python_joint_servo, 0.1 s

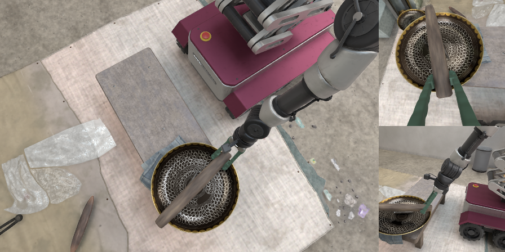R joints -63 99 -29 73 138 9 103, 507 377 87, 44 8 -89, 19 -98 1, 36. Torso joints 20. Camera 661 407 1023, -14 -21 -97, -83 56 0
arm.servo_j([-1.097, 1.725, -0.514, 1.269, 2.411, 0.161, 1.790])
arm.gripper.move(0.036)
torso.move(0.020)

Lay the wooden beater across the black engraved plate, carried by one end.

arm.servo_j([-1.072, 1.765, -0.481, 1.213, 2.429, 0.137, 1.758])
arm.gripper.move(0.027)
